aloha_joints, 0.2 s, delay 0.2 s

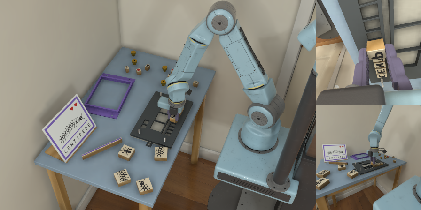R joints 13 30 25 135 -41 24 -54, 412 46 64, 0 0 -100, 100 1 0, 23. Torso joints 461. Base. Camera 34 1140 1331, 27 -64 -72, -92 -39 0
[0.231, 0.524, 0.438, 2.356, -0.723, 0.426, -0.951, 0.32, 0.461, 0.000, 0.000, 0.000]

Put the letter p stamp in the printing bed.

[0.173, 0.552, 0.373, 2.363, -0.756, 0.373, -0.888, 0.00, 0.461, 0.000, 0.000, 0.000]
